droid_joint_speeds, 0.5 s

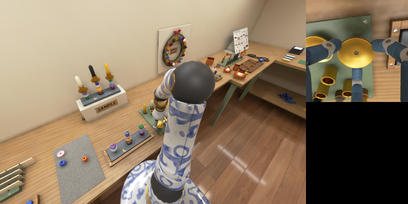R joints 63 15 30 127 -12 39 -78, 345 -203 54, 1 0 -100, 60 80 1, 48, tips 0 -34 146, 27 16 145, -27 16 146. Torso joints 434. Base. Camera 6 101 683, 58 -43 -69, -60 -80 0

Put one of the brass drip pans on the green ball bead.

[-0.06, -0.42, 0.17, -0.06, 0.32, 0.41, -0.10, 0.76, 0.000, 0.000, 0.000, 0.000, 0.000, 0.000, 0.000, 0.000, 0.000, 0.000, 0.000, 0.000, 0.000]
